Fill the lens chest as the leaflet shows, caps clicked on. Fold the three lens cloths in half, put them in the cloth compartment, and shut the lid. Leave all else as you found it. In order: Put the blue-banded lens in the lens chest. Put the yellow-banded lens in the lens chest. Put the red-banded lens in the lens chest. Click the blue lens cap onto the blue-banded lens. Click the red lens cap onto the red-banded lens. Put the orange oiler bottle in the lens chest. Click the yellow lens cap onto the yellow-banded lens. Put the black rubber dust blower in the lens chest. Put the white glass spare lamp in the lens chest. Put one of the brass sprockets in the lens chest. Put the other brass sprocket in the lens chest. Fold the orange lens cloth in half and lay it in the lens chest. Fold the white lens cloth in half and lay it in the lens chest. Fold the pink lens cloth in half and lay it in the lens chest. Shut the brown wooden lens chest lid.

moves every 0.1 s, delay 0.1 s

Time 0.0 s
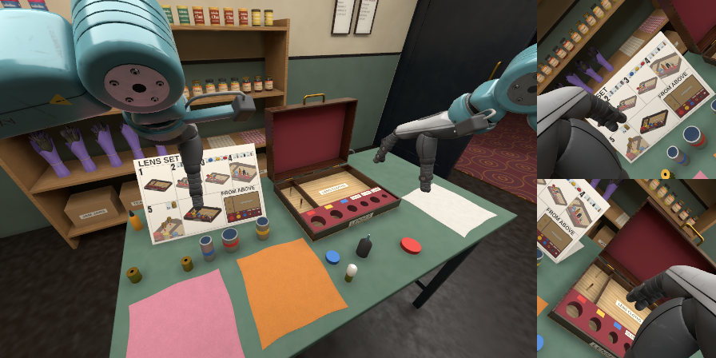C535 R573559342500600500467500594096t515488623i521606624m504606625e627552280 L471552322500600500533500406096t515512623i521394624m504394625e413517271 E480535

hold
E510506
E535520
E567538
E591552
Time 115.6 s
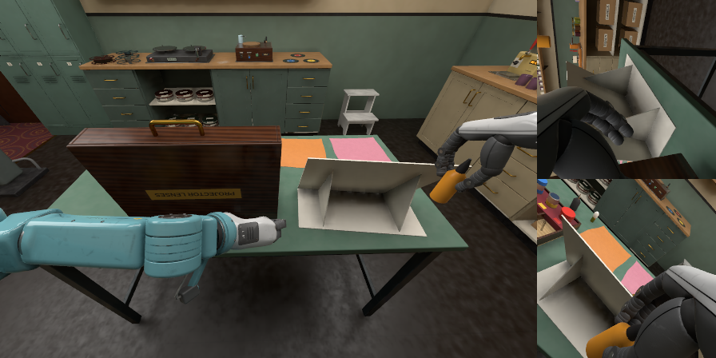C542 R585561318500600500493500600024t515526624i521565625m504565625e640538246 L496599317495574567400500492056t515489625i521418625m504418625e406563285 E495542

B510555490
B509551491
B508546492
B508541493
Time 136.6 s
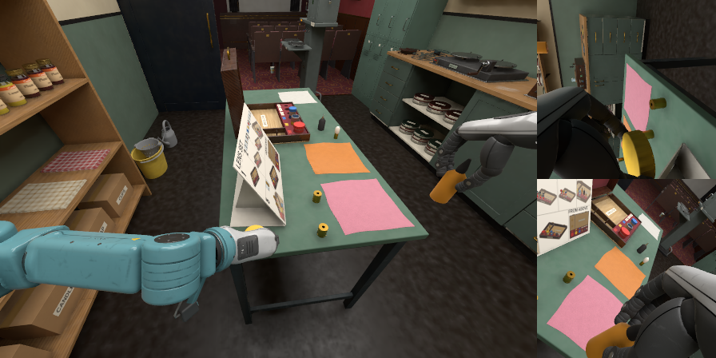C542 R585561318500600500493500600024t515526624i521565625m504565625e633538244 L495600314494571570400500491029t516483624i516423625m506455563e400569285 E495542

B496430537
B496431537
B495433537
B495436535
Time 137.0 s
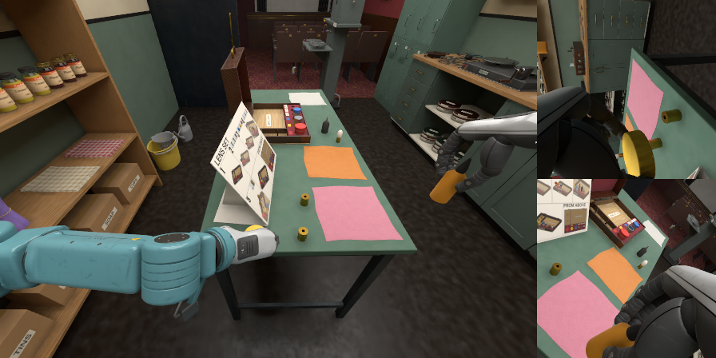C542 R585561318500600500493500600024t515526624i521565625m504565625e633538244 L495600314494571570400500491029t516483624i516423625m506455563e400569285 E495542

B495439533
B496442531
B496446529
B496452526
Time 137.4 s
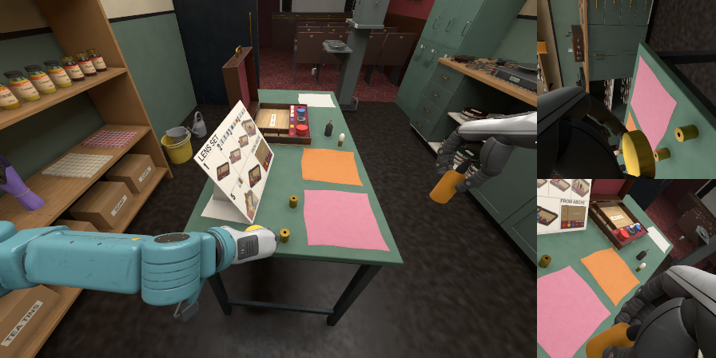C542 R585561318500600500493500600024t515526624i521565625m504565625e636538246 L495600314494571570400500491029t516483624i516423625m506455563e402569283 E495542

B496458523
B497465519
Rt501507499 B498472515
B498479511
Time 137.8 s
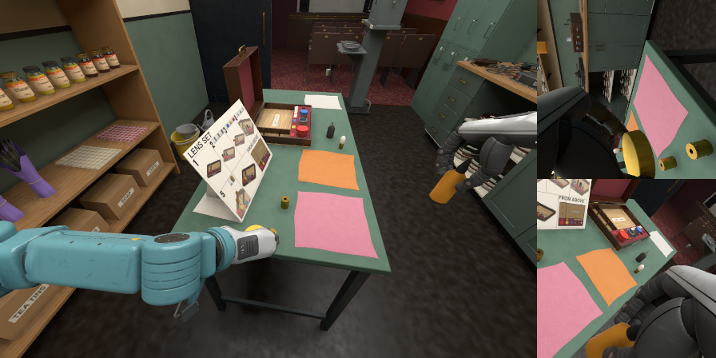C542 R585561318500600500493500600024t515526624i521565625m504565625e635538245 L495600314494571570400500491029t516483624i516423625m506455563e401569284 E495542

B499486508
B499493504
B499496502
B498493504
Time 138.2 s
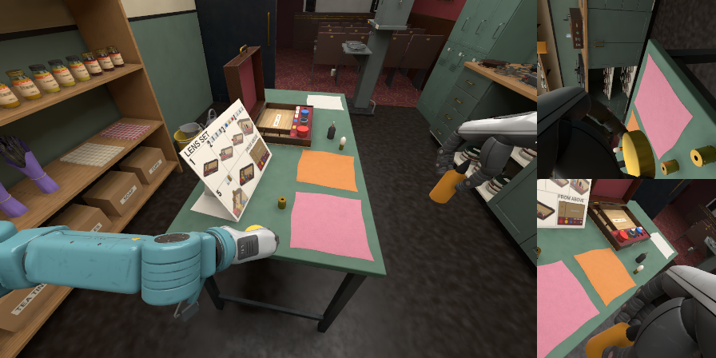C542 R585561318500600500493500600024t515526624i521565625m504565625e636538246 L495600314494571570400500491029t516483624i516423625m506455563e402569283 E495542

B497487509
B496480514
B495473518
B494467521
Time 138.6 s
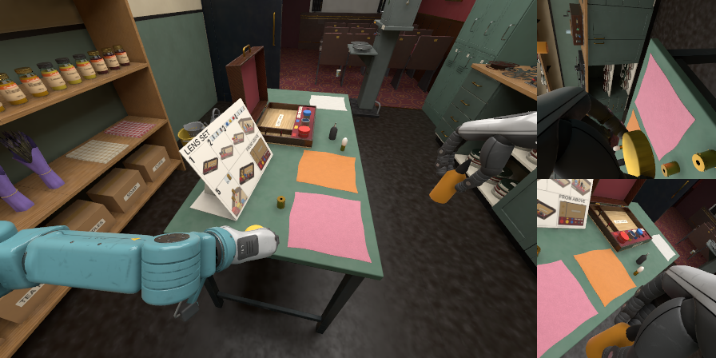C542 R585561318500600500493500600024t515526624i521565625m504565625e637538246 L496600314494571570400500491029t516483624i516423625m506455563e403569283 E495542

B492462525
B491457529
B491452532
B490447535
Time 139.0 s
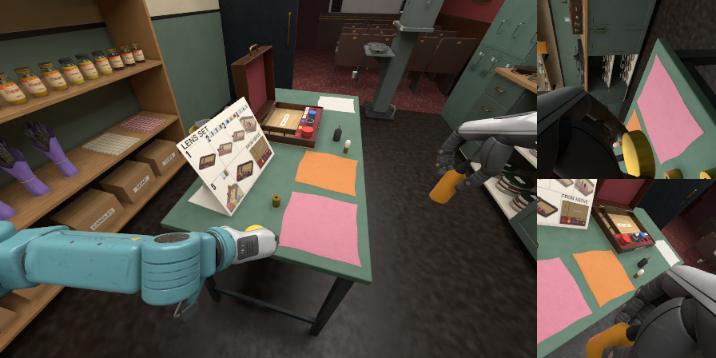C542 R585561318500600500493500600024t515526624i521565625m504565625e637538246 L496600314494571570400500491029t516483624i516423625m506455563e403569284 E495542

B490443538
B489440541
B489437542
B488434544
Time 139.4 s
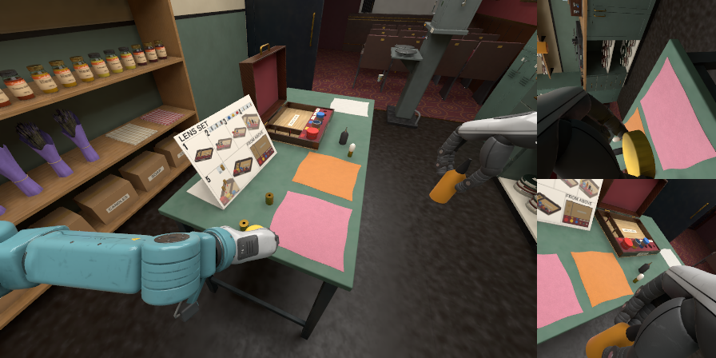C542 R585561318500600500493500600024t515526624i521565625m504565625e634538244 L495600314494571570400500491029t516483624i516423625m506455563e400569286 E495542

B488432545
B488431546
B488430547
B488430547
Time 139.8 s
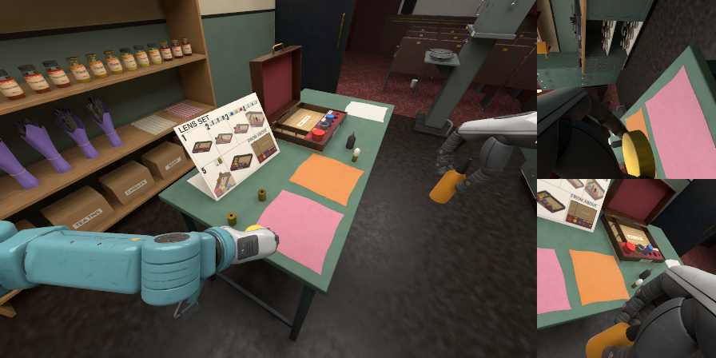C542 R585561318500600500493500600024t515526624i521565625m504565625e633538244 L495600314494571570400500491029t516483624i516423625m506455563e400569286 E495542

B488430547
B488431546
B488432545
B488435544
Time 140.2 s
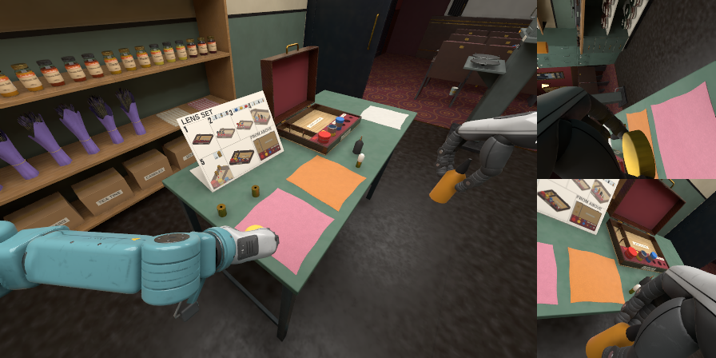C542 R585561318500600500493500600024t515526624i521565625m504565625e633538244 L495600314494571570400500491029t516483624i516423625m506455563e400569286 E495542

B488438542
B489441540
B490444537
B490449534
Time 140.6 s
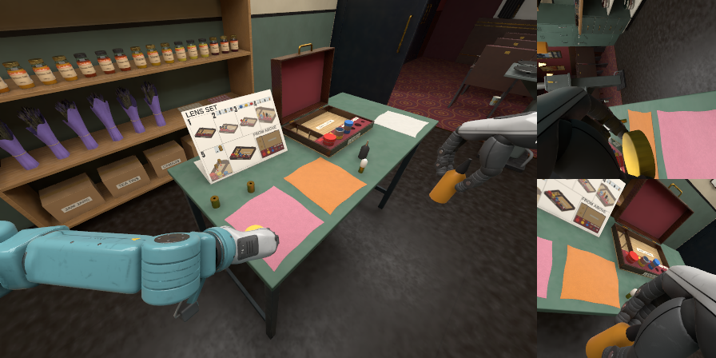C542 R585561318500600500493500600024t515526624i521565625m504565625e634538244 L495600314494571570400500491029t516483624i516423625m506455563e400569286 E495542

B491454531
B492458528
B493463524
B494470521
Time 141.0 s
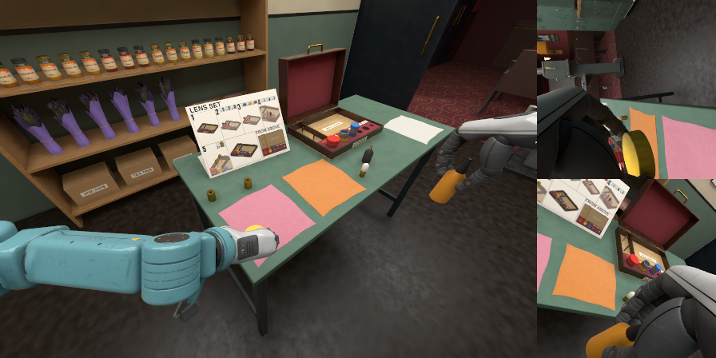C542 R585561318500600500493500600024t515526624i521565625m504565625e635538245 L495600314494571570400500491029t516483624i516423625m506455563e401569285 E495542

B495476517
B496482512
B497488508
B499494504
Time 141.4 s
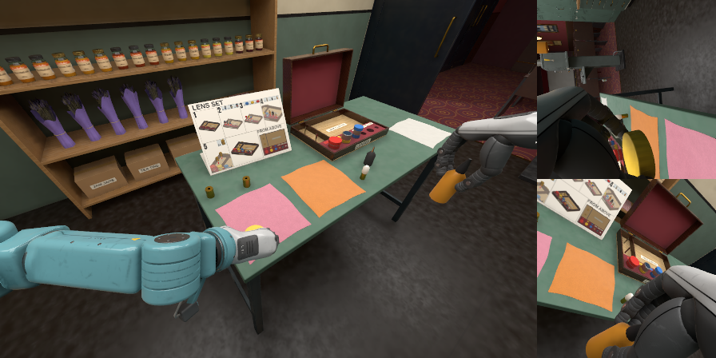C542 R585561318500600500493500600024t515526624i521565625m504565625e636538245 L495600314494571570400500491029t516483624i516423625m506455563e402569284 E495542

B501497501
B502495501
B504489503
B506483505
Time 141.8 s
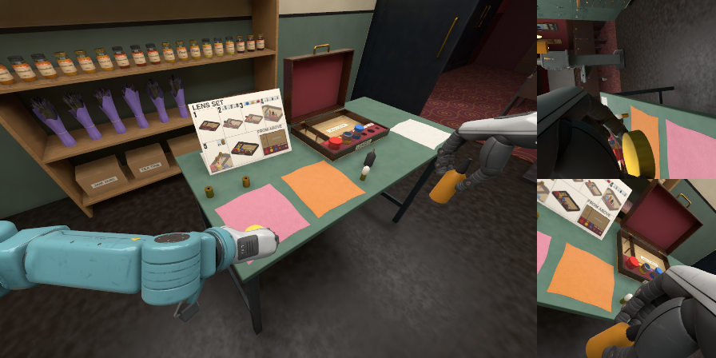C542 R585561318500600500493500600024t515526624i521565625m504565625e637538245 L496600314494571570400500491029t516483624i516423625m506455563e403569283 E495542

B509478507
B511473508
B512468510
B514464511
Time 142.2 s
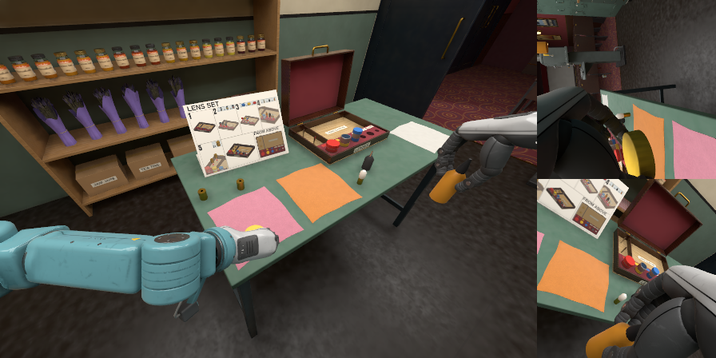C542 R585561318500600500493500600024t515526624i521565625m504565625e637538246 L496600314494571570400500491029t516483624i516423625m506455563e403569283 E495542

B516460512
B517456513
Lt500479496 B519452515
B521448516
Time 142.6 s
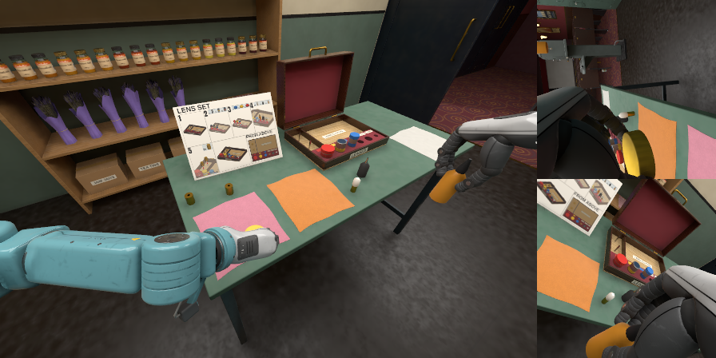C542 R585561318500600500493500600024t515526624i521565625m504565625e634538244 L495600314494571570400500491029t516483624i516423625m506455563e401569283 E495542

B522445517
B523442517
B524440518
B525438519
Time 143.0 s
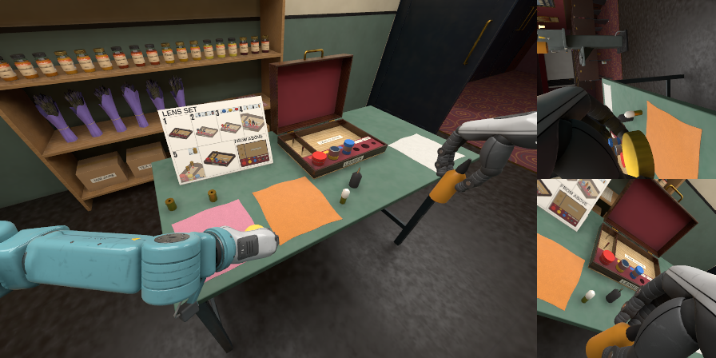C542 R585561318500600500493500600024t515526624i521565625m504565625e634538243 L495600314494571570400500491029t515483624i516423625m506455563e400569283 E495542

B526436520
B527434520
B527433520
B527433520
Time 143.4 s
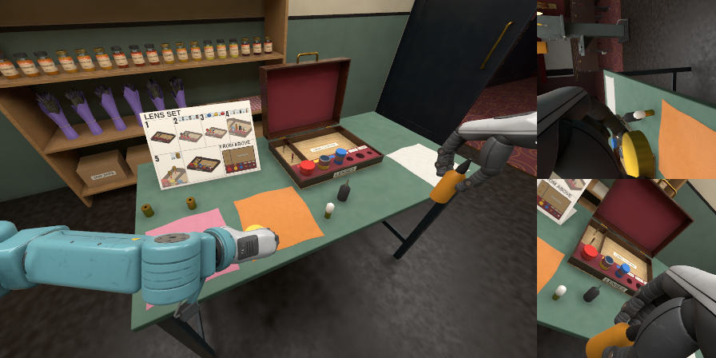C542 R585561318500600500493500600024t515526624i521565625m504565625e637538246 L495600314494571570400500491029t515483624i516423625m506455563e403569283 E495542

B527433521
Lt503479496 B527433521
B527434520
B526435519
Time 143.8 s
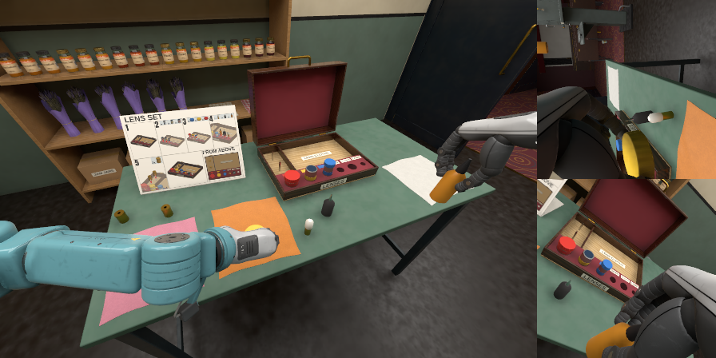C542 R585561318500600500493500600024t515526624i521565625m504565625e636538246 L495600314494571570400500491029t516483624i516423625m506455563e402569283 E495542

B526436519
B525438519
B524440519
B523443518
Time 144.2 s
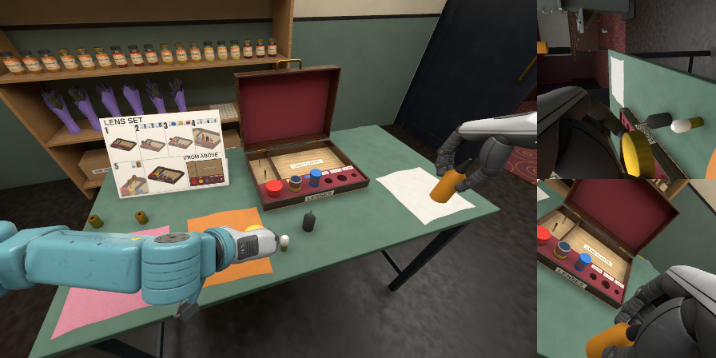C542 R585561318500600500493500600024t515526624i521565625m504565625e633538243 L495600314494571570400500491029t516483624i516423625m506455563e400568283 E495542

B522446516
B520449515
B519452514
B517456513
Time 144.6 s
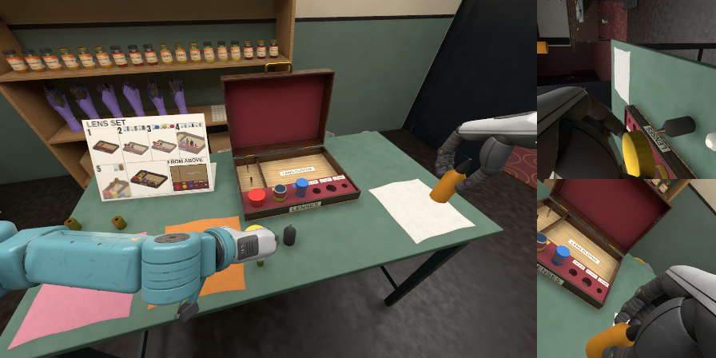C542 R585561318500600500493500600024t515526624i521565625m504565625e636538246 L495600314494571570400500491029t516483624i516423625m506455563e402569283 E495542

B516461512
B514465511
B512470510
B510475508
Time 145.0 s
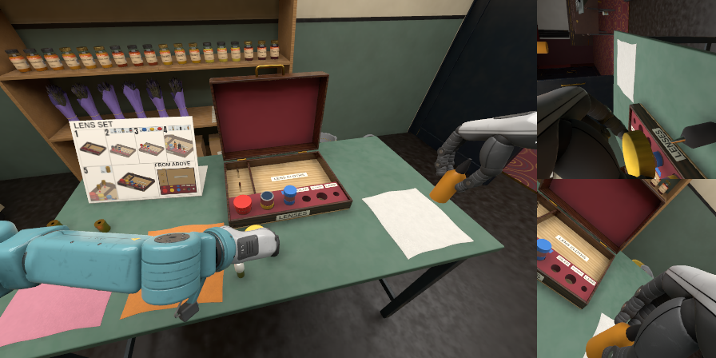C542 R585561318500600500493500600024t515526624i521565625m504565625e636538246 L495600314494571570400500491029t516483624i516423625m506455563e402569283 E495542

B508479506
B506484505
B504490503
B502495501
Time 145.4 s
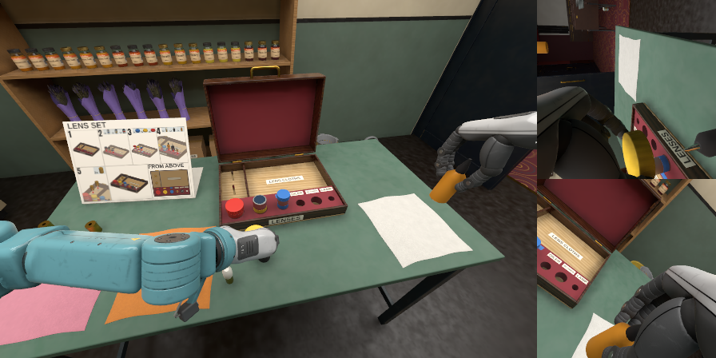C542 R585561318500600500493500600024t515526624i521565625m504565625e636538246 L495600314494571570400499491029t516483624i516423625m506455563e402568283 E495542

hold
hold
hold
hold
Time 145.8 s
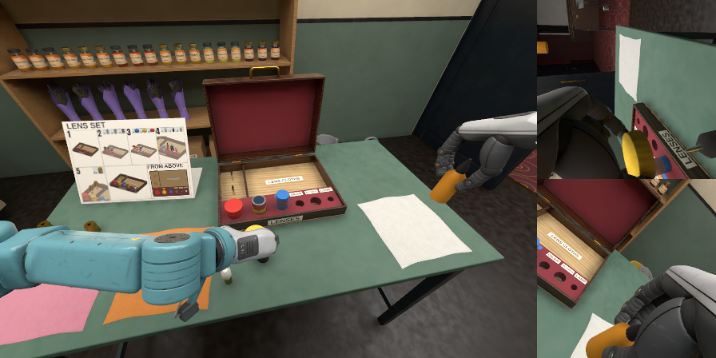C542 R585561318500600500493500600024t515526624i521565625m504565625e637538246 L495600314494571570400500491029t516483624i516423625m506455563e403569284 E495542

L500501503
Rt500508498i500497499 L500502506
L500503511
L500505517500499500500
L500507523
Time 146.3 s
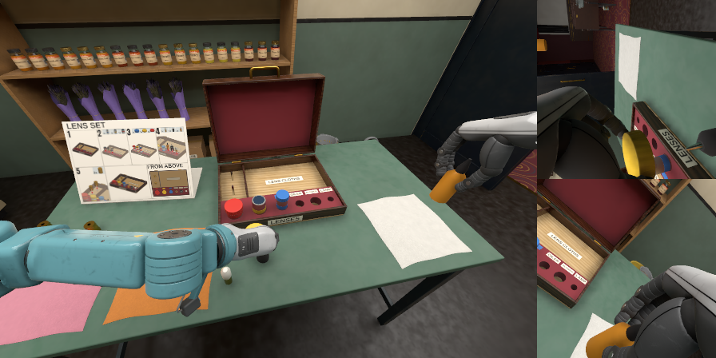C542 R585561318500600500493500600024t515527624i521565625m504566625e637538246 L495601317493571570400500491029t516483624i516423625m506455563e403568284 E495542

L500509528
L500509533500499500500
L500510536
L500511537501499500500
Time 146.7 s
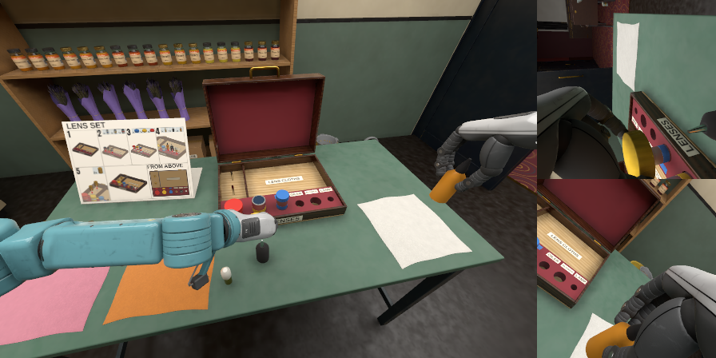C542 R585561318500600500493500600024t515527624i521565625m504566625e637538246 L496605328492571570401499490029t516483624i516423625m506455563e404568284 E495542

L500511538501499499500
L500511537e510496508
L500511537500499500500
L500511537500498500500
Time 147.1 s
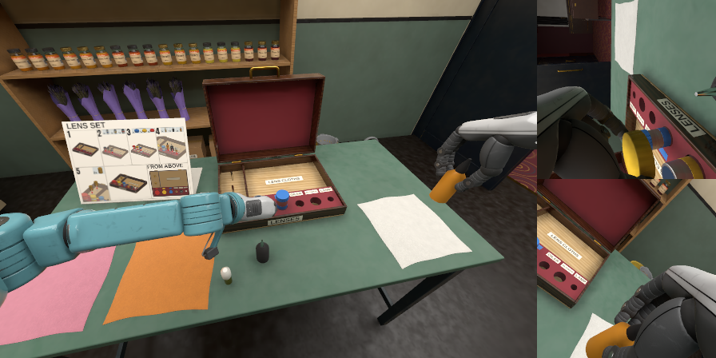C542 R585561318500600500493500600024t515527624i521565625m504566625e637538246 L496609344492570570401500488029t516483624i516423625m506455563e407567287 E495542

L500511536
L500513531
L500515525
L499516517500499500500
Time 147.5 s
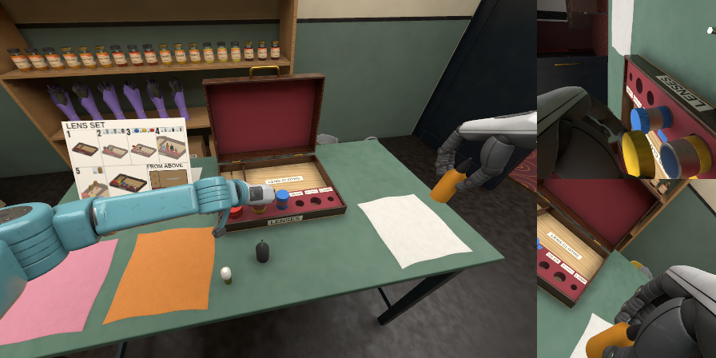C542 R585561318500600500493500600024t515527624i521565625m504566625e637538246 L496615360491571570401500487029t516483624i516423625m506455563e415567291 E495542

L499516510
L500513504
L500508502
L500504501
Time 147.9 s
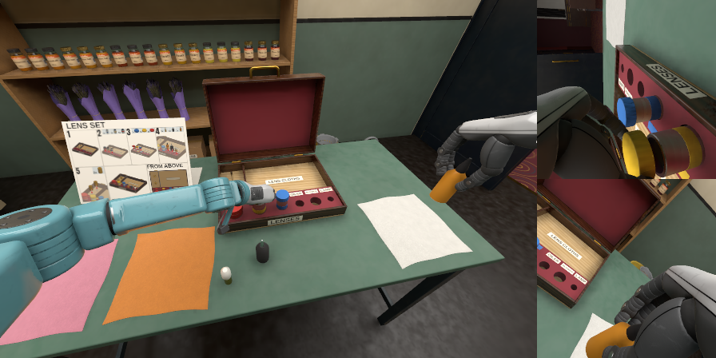C542 R585561318500600500493500600024t515527624i521565625m504566625e637538246 L496621364490571570401500486029t516483624i516423625m506455563e417569291 E495542

hold
hold
hold
L500501500t502472493i502528493
L499503500t503470492i503529492
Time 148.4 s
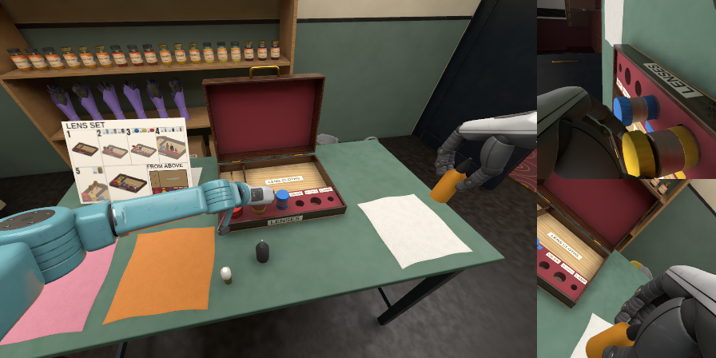C542 R585561318500600500493500600024t515527624i521565625m504566625e637538246 L496622364490571570401500486029t516483624i516424625m506455563e418569291 E495542

L499504500
L499504500t502470492i504529492
L499504500
L500504500
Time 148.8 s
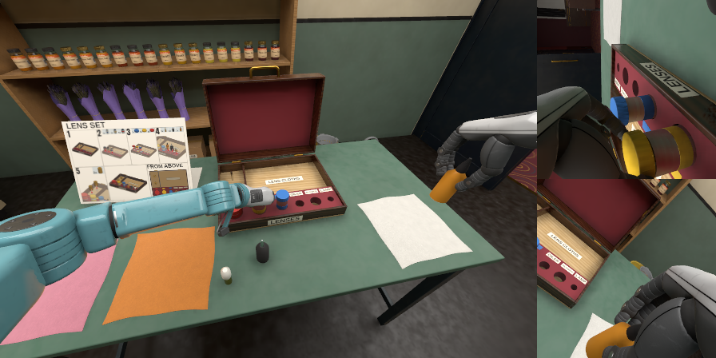C542 R585561318500600500493500600024t515527624i521565625m504566625e637538246 L495623364490571570401500486029t516483624i516424625m506455563e418570290 E495542

L500504500
L501503500
L500503500
L500504500
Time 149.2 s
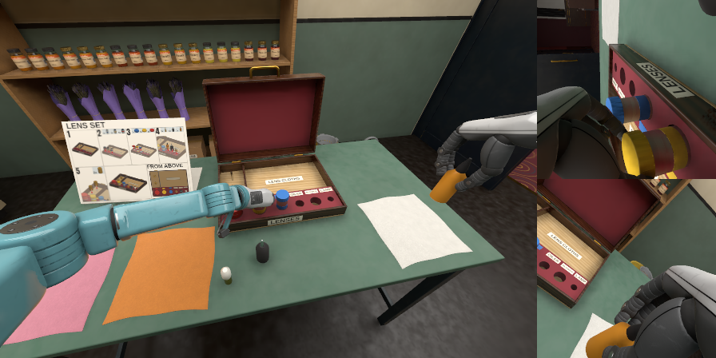C542 R585561318500600500493500600024t515527624i521565625m504566625e637538246 L495625364490571570401500486029t516483624i515424625m506455563e418571290 E495542

L500504500
L500503500
L500503500
L500503500
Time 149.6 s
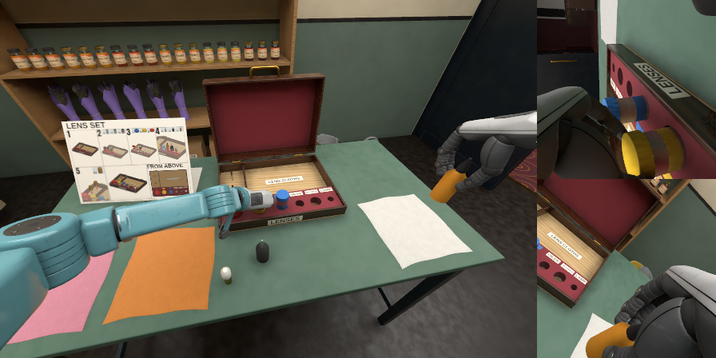C542 R585561318500600500493500600024t515527624i521565625m504566625e637538246 L495626364490571570401500486029t516483624i515424625m506455563e419572290 E495542

L500503500
L499504500
L499505500
hold
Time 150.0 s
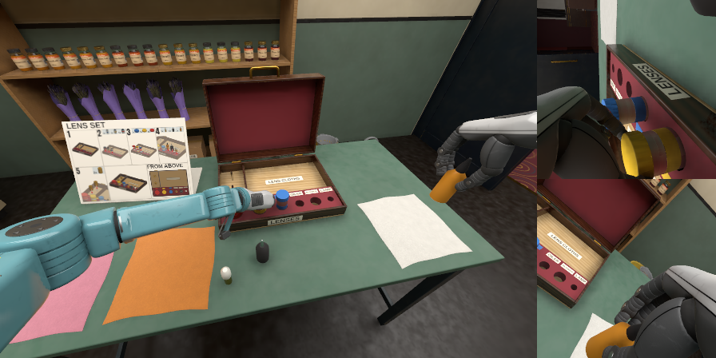C542 R585561318500600500493500600024t515527624i521565625m504566625e637538246 L496627364490570570401500486029t514483624i515424625m506455563e419572290 E495542

L499506500
L498507500
L498508500
hold
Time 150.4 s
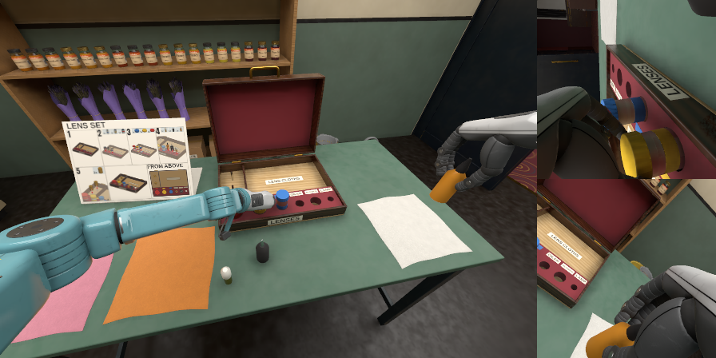C542 R585561318500600500493500600024t515527624i521565625m504566625e637538246 L496627364490570571401501486029t513483624i514424625m506455563e419573290 E495542

L498509501
L498509501
L498510500
L498510500
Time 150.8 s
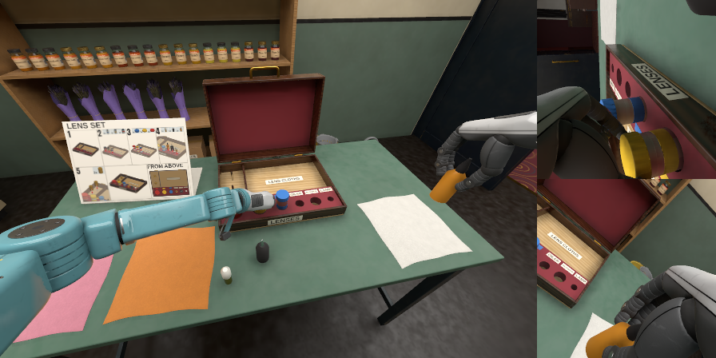C542 R585561318500600500493500600024t515527624i521565625m504566625e637538246 L496627364491570571401501486029t512483624i514424625m506455563e419573290 E495542

L498511500499500501500t507470492
L498512501
hold
Lt505470492i505529492
hold
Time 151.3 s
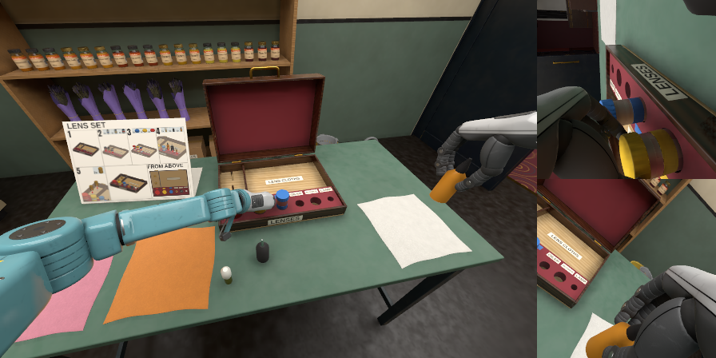C542 R585561318500600500493500600024t515527624i521565625m504566625e637538246 L496628365491569571401501487029t512483624i514424625m506455563e419574290 E495542

hold
L497509500
L497506500
L498503501
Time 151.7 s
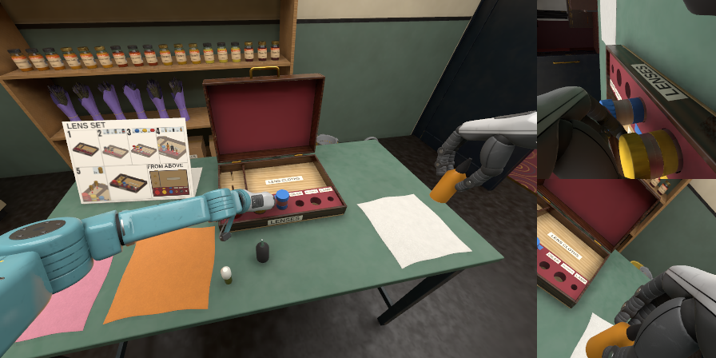C542 R585561318500600500493500600024t515527624i521565625m504566625e637538246 L496628364491570571401501486029t511483624i514424625m506455563e419573290 E495542

L498501500
L498499500
L498497500
L499496500
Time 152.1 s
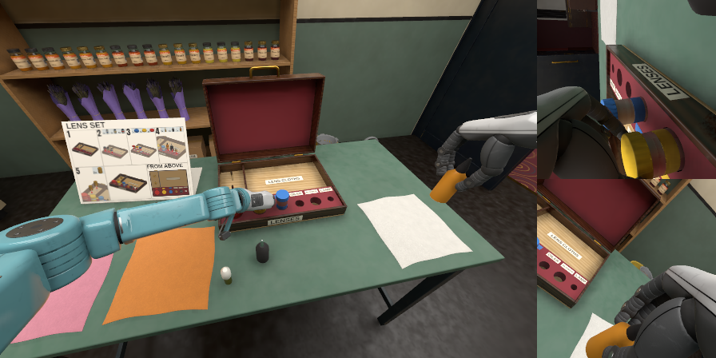C542 R585561318500600500493500600024t515527624i521565625m504566625e637538246 L496627364491570571401501486029t513483624i515424625m506455563e419573290 E495542

L499495500
hold
L500497500t501470493i503529492
L500499500
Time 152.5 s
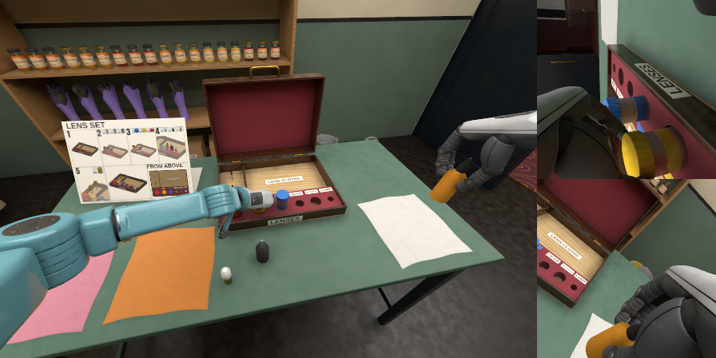C542 R585561318500600500493500600024t515527624i521565625m504566625e637538246 L495626364490570570401500486029t515483624i516424625m506455563e418572290 E495542

hold
hold
L500501500
L500503500t500470492
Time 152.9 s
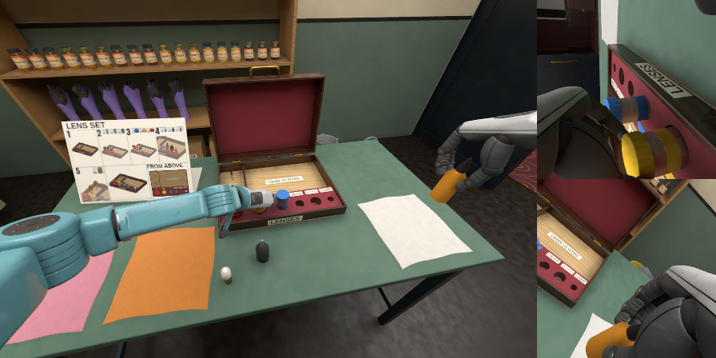C542 R585561318500600500493500600024t515527624i521565625m504566625e637538246 L495625364490570570401500486029t514483624i515424625m506455563e418572290 E495542

L500504500
L500504500t500477495i503523495
Lt501492499i501508499
Lt501501500i500499500
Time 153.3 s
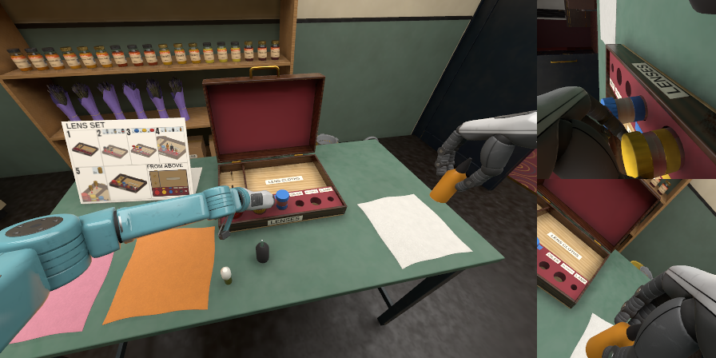C542 R585561318500600500493500600024t515527624i521565625m504566625e637538246 L495627364490570570401500486029t513483624i515424625m506455563e419572290 E495542

Lt501501500i500499500
Lt501501500i500499500
Lt500502500i500498500
Lt501506500i500495500m500500502
Li500494500m500501506
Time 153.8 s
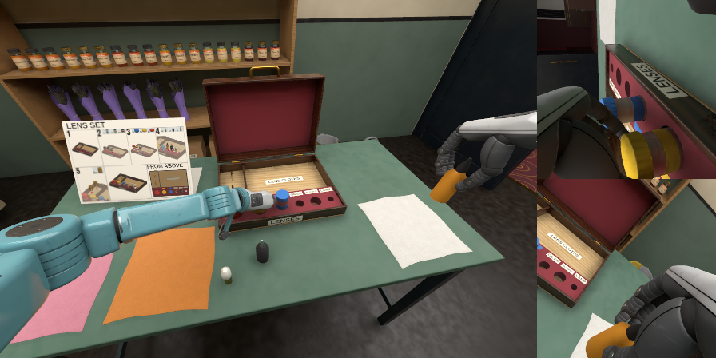C542 R585561318500600500493500600024t515527624i521565625m504566625e637538246 L495627364490570570401500486034t514487624i515421625m506455563e419572290 E495542

Lt501503500i500497500m500502507
Lt501500500m500501507
Lt500499500m500500505
Lm500499504
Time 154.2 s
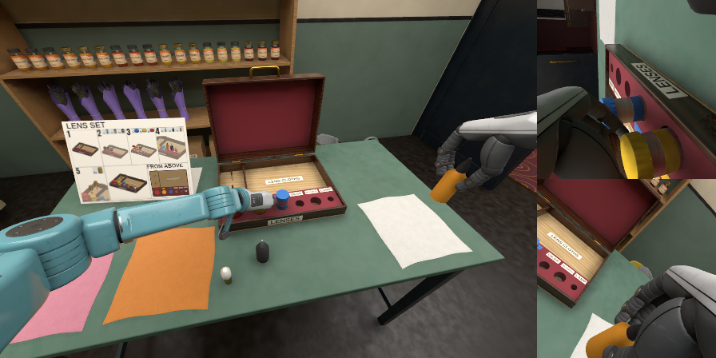C542 R585561318500600500493500600024t515527624i521565625m504566625e637538246 L495627364490570570401500486039t515491624i515417625m506457571e419572290 E495542

Lt500499500
hold
hold
R499501501 L500497498
R497503503 L500494496
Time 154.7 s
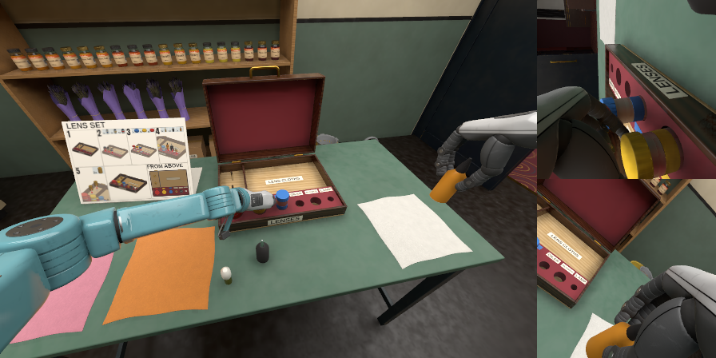C542 R585561318500600500493500600024t515527624i521565625m504566625e637538246 L495627364490570570401500486039t515490624i515417625m506456574e419572290 E495542

R493505506 L500488493
R490508509 L501483490
R487511512 L500477487e489489500
R485513515500499500500 L498474484500499500500e487487499
